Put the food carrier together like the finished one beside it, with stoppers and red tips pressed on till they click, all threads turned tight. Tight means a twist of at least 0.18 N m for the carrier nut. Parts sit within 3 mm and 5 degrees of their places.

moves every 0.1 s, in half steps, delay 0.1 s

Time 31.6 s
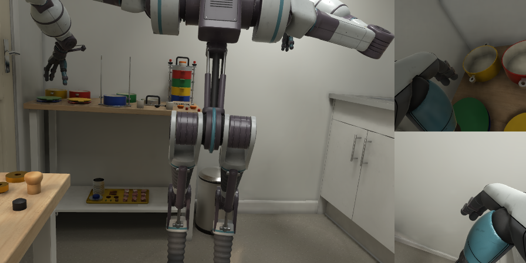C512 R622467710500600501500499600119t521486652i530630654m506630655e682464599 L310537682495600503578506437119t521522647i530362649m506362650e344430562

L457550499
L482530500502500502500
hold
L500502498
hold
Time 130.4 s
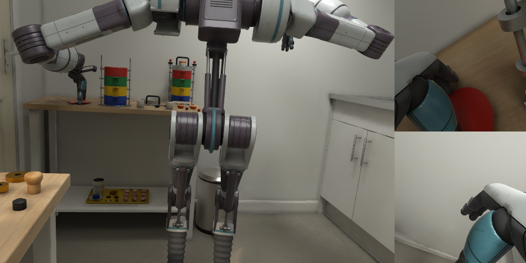C512 R622467710500600501500499600119t521486652i530630654m506630655e682464599 L345559687497600506524507403119t522525646i529367652m505389654e354493545

L500488500
L502478500
L502458500
L500438498
L500412498
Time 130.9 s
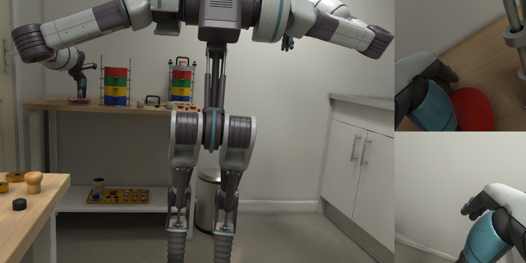C512 R622467710500600501500499600119t521486652i530630654m506630655e682464599 L345552687498600506524507403119t522525646i529367652m505389654e354491544

L500394498
L500382500
L500382500
L500382500
L500382500e486468515
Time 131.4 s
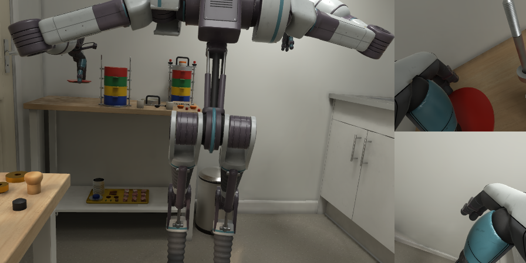C512 R622467710500600501500499600119t521486652i530630654m506630655e682464599 L345524687498600507524507403119t522525646i529367652m505389654e352486545

L500382500e485466521
L502382500e485464523
L506386499e486466526
L518388500500496500500e486462527
L555420502500488500500
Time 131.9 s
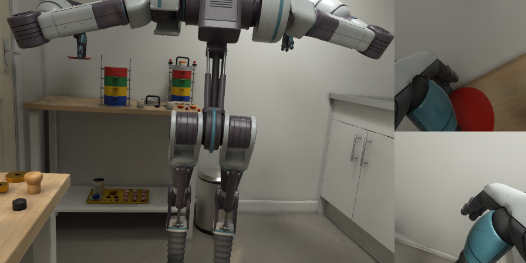C512 R622467710500600501500499600119t521486652i530630654m506630655e682464599 L346494687498600507525507403119t522525646i529367652m505389654e348478550

L592452502498480500500
L612476503498476500500
L618484504500474500500
L618490504500474500500
L616492504500476500500
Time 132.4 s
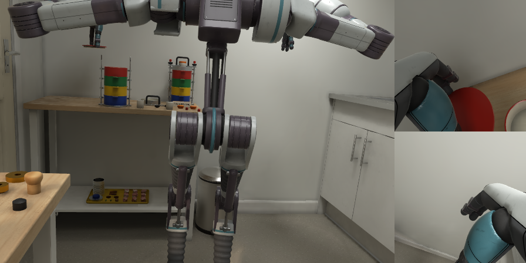C512 R622467710500600501500499600119t521486652i530630654m506630655e682464600 L371484687496600506543507410119t522525646i529367652m505389654e345467559

L608510502500478500500
L594534503498480500500
L557570503498488498500
L522594501
L500592498
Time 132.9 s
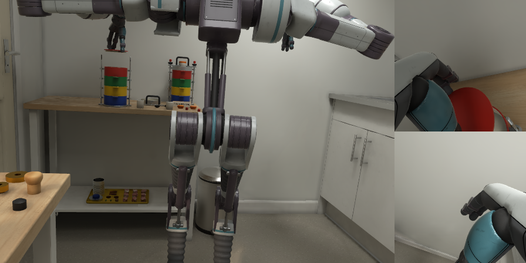C512 R623468710500600501500499600119t521486652i530630654m506630655e682464600 L393493688495600505557507418119t522525646i529367652m505389654e343453568

L496566499
L498534500
L502512500
hold
hold
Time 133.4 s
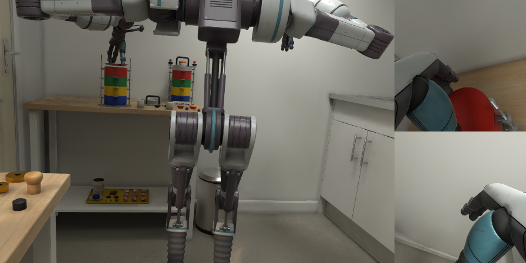C512 R622467710500600501500499600119t521486652i530630654m506630655e682464599 L392505688495600505557507418119t522525646i529367652m505389654e343455567

L495506505502496502500
L492512510
L494518509502496502500
L499516504
L502510500500500500500
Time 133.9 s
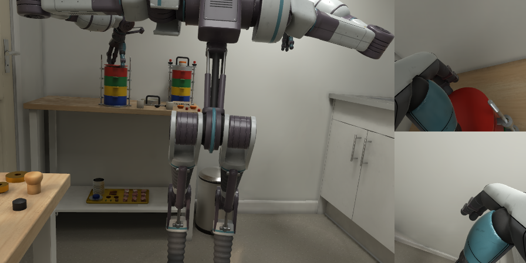C512 R622467710500600501500499600119t521486652i530630654m506630655e682464599 L391507689494600506559508419119t522525646i529367652m505389654e343453569

hold
hold
hold
Lt499498501i501505502m500500501
L503506497i501508503
L504512493i500511502
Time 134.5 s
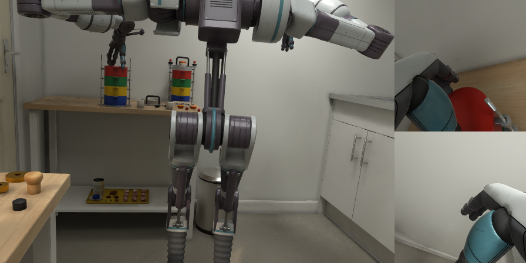C512 R622467710500600501500499600119t521486652i530630654m506630655e682464599 L392509689494600506559509419119t522525646i530371654m505387655e343453569

L506516491i500511501m501500500
L506518491i500510500
L506516491i500509499m500500499
L506516491t500492503i500501501m500503500
L506516491t500478506i500509502m500509500
